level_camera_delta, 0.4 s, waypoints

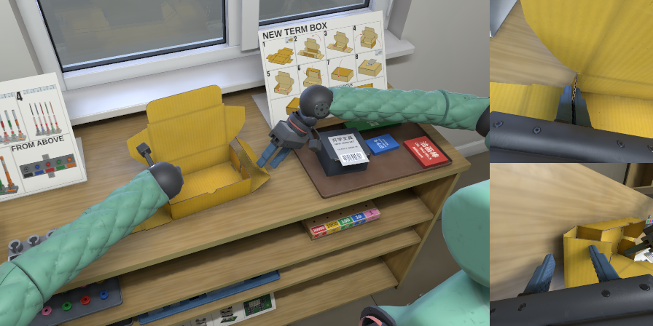R 70 834 816, -56 79 -26, -59 -60 -54, 56. L -228 857 773, -25 70 67, 94 0 35, 2. Base. Camera 901, 1 72 70, 100 -1 0

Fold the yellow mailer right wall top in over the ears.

R451493475482520499501 L500506501501500501498 B500500500
